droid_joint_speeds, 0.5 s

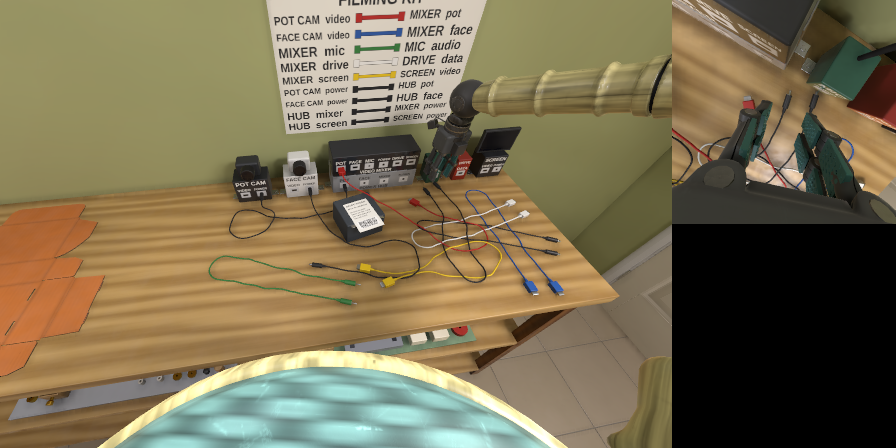R joints 119 40 46 91 -68 -62 14, 841 -281 113, 8 3 -100, 40 -91 0, 42. Torso joints 691. Base. Head 3 48. Camera 129 2 638, 67 3 -75, 5 -100 0

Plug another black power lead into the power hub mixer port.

[-0.02, 0.03, -0.01, -0.02, 0.01, 0.02, -0.07, 0.63, 0.000, 0.000, 0.000, 0.000, 0.00, 0.00]
